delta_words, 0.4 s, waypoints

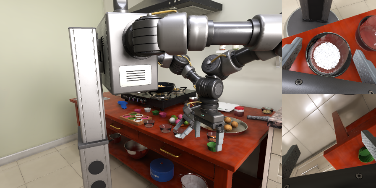R 244 335 635, 0 100 0, -33 0 94, 110. L 192 421 903, -69 71 -11, -15 0 99, 92. Base. Camera 451, -1 21 98, 100 4 0

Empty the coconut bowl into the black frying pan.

R right 0 L right 0 close 23 B500500500
